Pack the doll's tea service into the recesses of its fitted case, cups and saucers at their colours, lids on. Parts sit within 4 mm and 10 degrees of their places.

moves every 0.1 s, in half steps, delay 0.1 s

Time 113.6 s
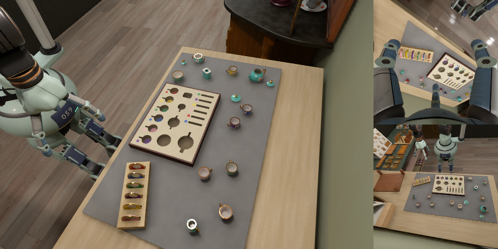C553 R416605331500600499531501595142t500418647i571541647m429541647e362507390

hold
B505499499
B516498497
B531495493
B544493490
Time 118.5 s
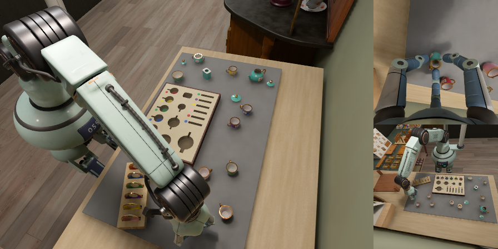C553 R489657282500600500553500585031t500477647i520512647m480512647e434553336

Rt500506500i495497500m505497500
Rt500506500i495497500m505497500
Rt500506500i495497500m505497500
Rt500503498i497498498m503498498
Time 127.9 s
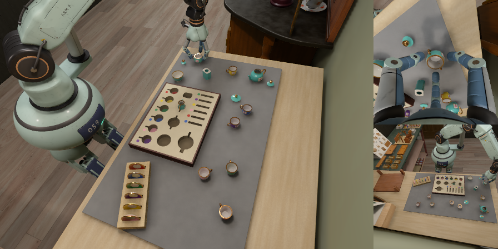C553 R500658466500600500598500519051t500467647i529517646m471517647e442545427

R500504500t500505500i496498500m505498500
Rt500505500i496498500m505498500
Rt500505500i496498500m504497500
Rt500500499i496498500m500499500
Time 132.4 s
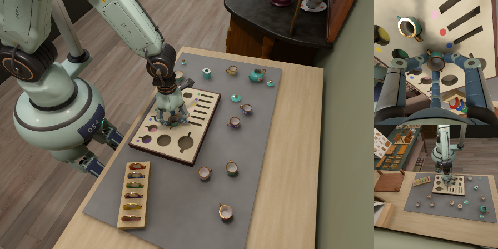C553 R475657372500600499514499401036t500475646i523513646m478513646e428521379

hold
hold
hold
Rt500504498i495497498m505496498
Rt500501500i499500500m501500500
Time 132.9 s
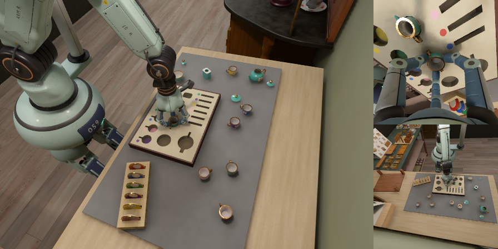C553 R475658372500600499514499401036t500475646i523513646m477514646e429522379

Rt500498500i502501500m498501500
Rt500496500i503502500m497502500
hold
Rt500497500
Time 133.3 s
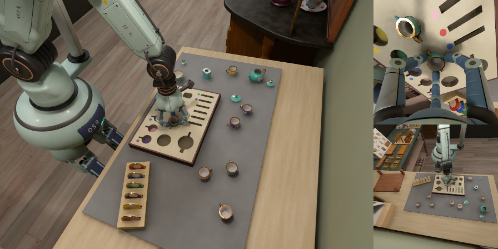C553 R475658372500600499514499401042t500472647i525515646m475515647e429522379

hold
Rm499500500
R500494500i501500500
R500484500
R500474496500498500500
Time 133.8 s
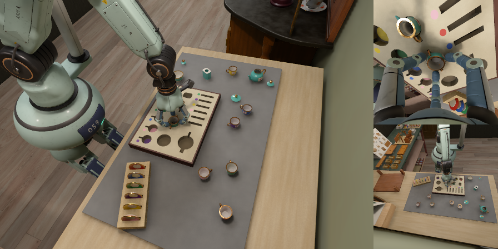C553 R475657372500600499514499401045t500469647i526515646m473516647e428522379

R503468490500496502500
R512472475502488502500t500498500i501501500m499500500
R524482452502476500500
R534492429500464500500t500499500
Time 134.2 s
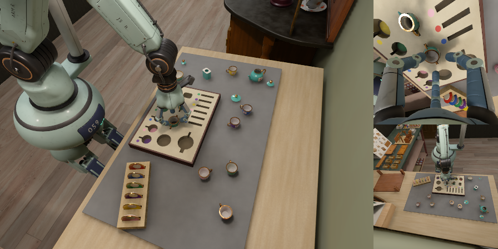C553 R476651368500600500521500402047t500468647i527516646m473516647e425519378

R544498410500456500500
R549502398500450500500
R552502392500446498500
R552502392500446498500
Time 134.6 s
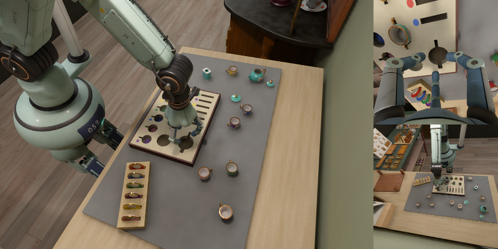C553 R486650348500600500552500415048t500468647i528516646m472516647e429524370

R550502392500448500500
R550502394500448500500
R549500396500448498500
R552500394500446498500
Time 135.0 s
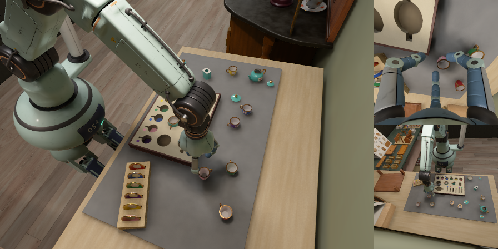C553 R497651325499600501581501442048t500468647i528516646m472516647e436535359

R549502396498446498500
R549504396498448498500
R547504400498452498500
R540508417500460498500
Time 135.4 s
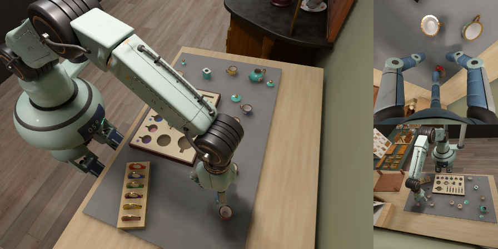C553 R507651302499600501597501477048t500468647i528516646m472516647e441550347

R529512442498470498500
R519516466498482498500
R509514485498492500500
R502510496
